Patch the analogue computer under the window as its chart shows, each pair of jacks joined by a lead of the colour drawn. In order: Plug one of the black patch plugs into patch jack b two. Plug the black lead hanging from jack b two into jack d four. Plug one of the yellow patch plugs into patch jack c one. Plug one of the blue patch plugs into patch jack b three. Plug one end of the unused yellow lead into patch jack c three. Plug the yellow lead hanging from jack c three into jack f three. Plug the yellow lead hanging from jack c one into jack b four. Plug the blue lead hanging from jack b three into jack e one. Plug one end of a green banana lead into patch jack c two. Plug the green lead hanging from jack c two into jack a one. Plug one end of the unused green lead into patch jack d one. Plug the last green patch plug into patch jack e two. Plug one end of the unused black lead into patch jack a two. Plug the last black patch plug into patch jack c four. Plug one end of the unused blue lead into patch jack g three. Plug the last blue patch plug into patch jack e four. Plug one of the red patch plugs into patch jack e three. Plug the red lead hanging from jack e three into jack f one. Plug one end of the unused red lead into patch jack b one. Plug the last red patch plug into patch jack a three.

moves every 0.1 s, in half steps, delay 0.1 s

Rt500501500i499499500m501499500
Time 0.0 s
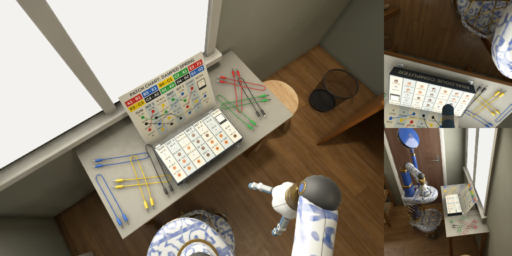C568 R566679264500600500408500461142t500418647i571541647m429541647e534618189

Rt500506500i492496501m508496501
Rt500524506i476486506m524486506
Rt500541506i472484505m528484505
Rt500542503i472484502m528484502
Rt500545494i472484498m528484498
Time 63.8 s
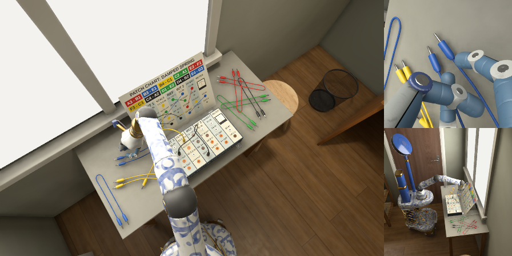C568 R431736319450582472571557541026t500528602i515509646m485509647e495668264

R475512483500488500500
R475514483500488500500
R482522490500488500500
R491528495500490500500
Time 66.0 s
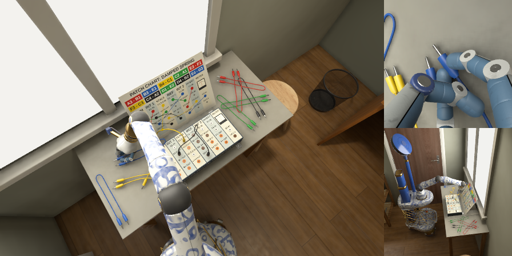C568 R425745315454582466566557549017t500528602i510501644m489501644e491673266

R525436497506494504500
R555420495515488509500i482498491m517498491
R578414493531476515500m517497491e568420452
R593418491547464521500
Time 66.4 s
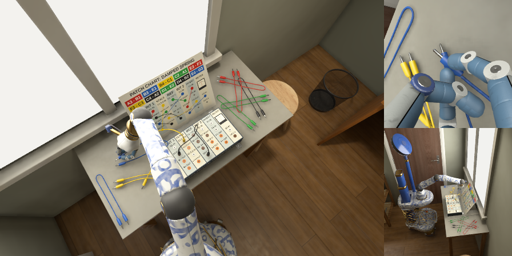C568 R431732314453582469562556555016t500528602i510503645m492504644e496664262

R601420490558456522500i482499491
R602422487564452521500
R600424488567450518500
R601422490570448515500
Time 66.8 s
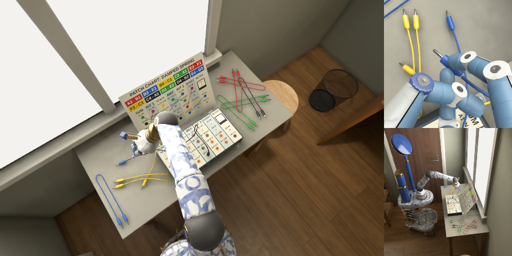C568 R452715313446583489531533589016t500528602i510503645m491504645e513646245

R601422490570448510500
R601424490571450507500
R601426490573452502500
R601434490576454499500
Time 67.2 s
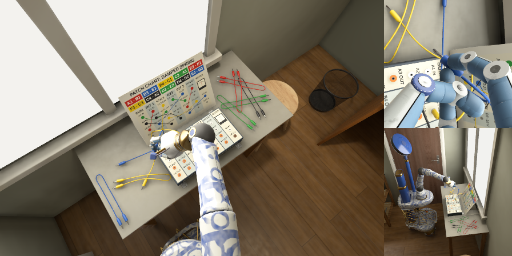C568 R477695311437577514489474596016t500528602i510503645m491504645e520634219

R594476490575456495500
R584524493576458492500
R551576497570464490500
R519610498561470490500
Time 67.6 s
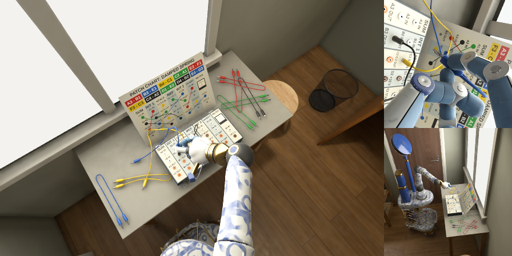C568 R495692310433567533465432565016t500528602i510503645m491504645e520633212

R504618498543480489500
R502608499525490493500
R499582498511496495500
R500554500
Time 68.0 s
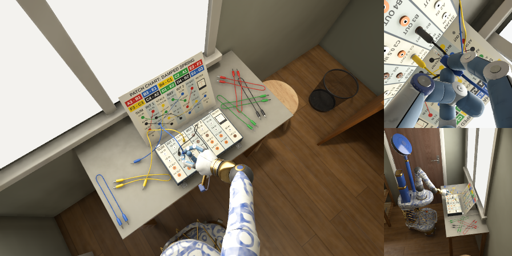C568 R497716310430557543453418532016t500528602i510503645m491504645e525634217

R499524498
hold
hold
hold
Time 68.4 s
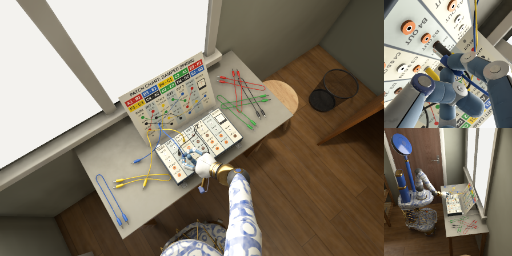C568 R497723310431558544451418531016t500528602i510503645m491504645e528636220

R499508494
R500514485
R501508488
R500502496
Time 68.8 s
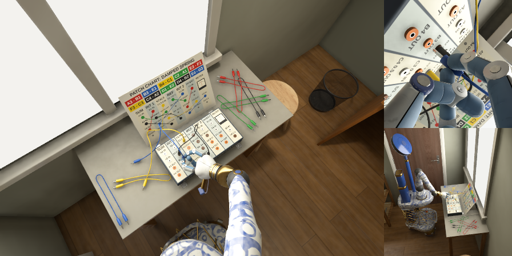C568 R497725308431558544451418531016t500528602i510503645m491504645e528635220

hold
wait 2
R500500500
R500502500
R500506500
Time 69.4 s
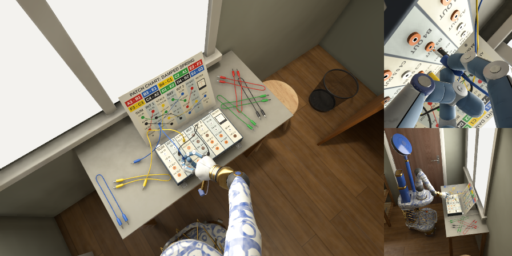C568 R497725308431558544451418531016t500528602i510503645m491504645e528635220

R500510500
R500512500
R503512501
R503510501
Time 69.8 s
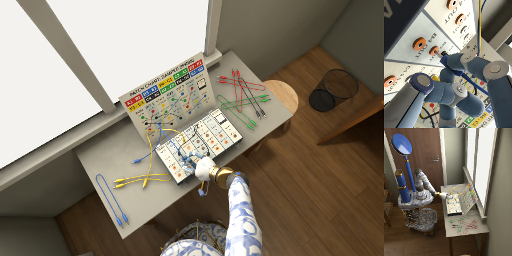C568 R497727308431558544451418531016t500528602i510503645m491504645e529636221

R500510500
R500510500
R500512500500500500500
R498500501
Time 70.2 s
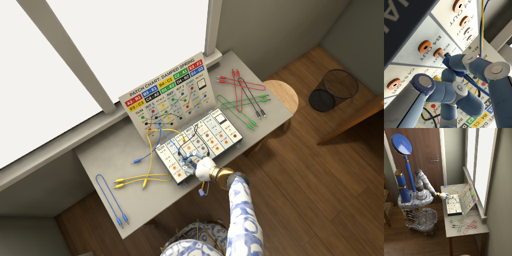C568 R498729307431558544451418531017t500528602i510505645m491506645e530637222

hold
hold
hold
hold
